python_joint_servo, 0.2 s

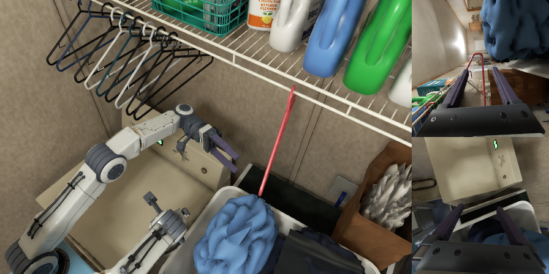R joints -12 -10 131 28 39 102, 597 -42 485, 32 37 -87, 92 -35 18, 80. L joints -6 56 48 89 96 -15, 809 -113 601, -21 -98 1, 0 -1 -100, 56. Torso joints 983. Camera 357 -380 1355, 49 40 -77, 62 -79 -2
right.servo_j([-0.216, -0.183, 2.278, 0.483, 0.685, 1.787])
right.gripper.move(0.080)
left.servo_j([-0.104, 0.976, 0.846, 1.549, 1.678, -0.254])
left.gripper.move(0.056)
torso.move(0.983)

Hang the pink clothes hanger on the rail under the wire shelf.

left.servo_j([-0.091, 0.979, 0.841, 1.546, 1.693, -0.252])
